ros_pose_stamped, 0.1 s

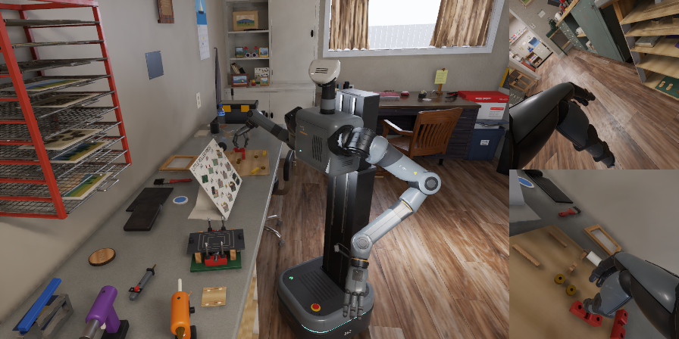R 141 -761 858, 2 0 -100, 93 -37 2, 34, tips 17 22 124, 26 72 125, 6 72 124, -15 73 121. L 239 435 634, 0 0 -100, -71 -70 0, 96, tips 17 13 122, 29 -106 123, 6 -107 125, -18 -107 121. Base. Camera 902 1078 1568, -38 -83 -41, -90 43 -4
right_pose: {position: {x: 0.1407, y: -0.7614, z: 0.8584}, orientation: {x: 0.827, y: 0.562, z: 0.008, w: 0.007}}
right_gripper: {position: 0.0339}
right_thumb: {thumb_x: 0.0169, thumb_y: 0.0217, thumb_z: 0.1238}
right_index: {index_x: 0.0258, index_y: 0.0717, index_z: 0.1248}
right_middle: {middle_x: 0.0056, middle_y: 0.0725, middle_z: 0.1244}
right_ring: {ring_x: -0.0149, ring_y: 0.0725, ring_z: 0.1209}
left_pose: {position: {x: 0.2394, y: 0.4350, z: 0.6341}, orientation: {x: 0.923, y: -0.385, z: 0.000, w: 0.002}}
left_gripper: {position: 0.0960}
left_thumb: {thumb_x: 0.0169, thumb_y: 0.0127, thumb_z: 0.1219}
left_index: {index_x: 0.0291, index_y: -0.1060, index_z: 0.1235}
left_middle: {middle_x: 0.0056, middle_y: -0.1069, middle_z: 0.1246}
left_ring: {ring_x: -0.0180, ring_y: -0.1070, ring_z: 0.1210}
base: {forward: 0.0000, left: 0.0000, turn_left: 0.000}

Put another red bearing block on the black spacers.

right_pose: {position: {x: 0.1236, y: -0.7736, z: 0.8310}, orientation: {x: 0.825, y: 0.565, z: 0.004, w: 0.007}}
right_gripper: {position: 0.0341}
right_thumb: {thumb_x: 0.0167, thumb_y: 0.0215, thumb_z: 0.1238}
right_index: {index_x: 0.0260, index_y: 0.0714, index_z: 0.1243}
right_middle: {middle_x: 0.0056, middle_y: 0.0718, middle_z: 0.1249}
right_ring: {ring_x: -0.0152, ring_y: 0.0724, ring_z: 0.1210}
left_pose: {position: {x: 0.2395, y: 0.4351, z: 0.6340}, orientation: {x: 0.923, y: -0.385, z: 0.000, w: 0.002}}
